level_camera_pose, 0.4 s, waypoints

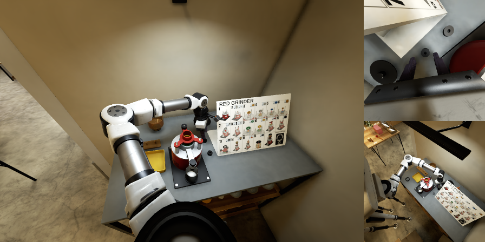R 131 566 488, 22 97 -8, -32 -1 -95, 45. Base. Head 4 44. Camera 633, 0 69 72, 100 0 0
R533642372522597492468499405045 B500500500 E500500

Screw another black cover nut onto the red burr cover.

R535654371523597492468500405045
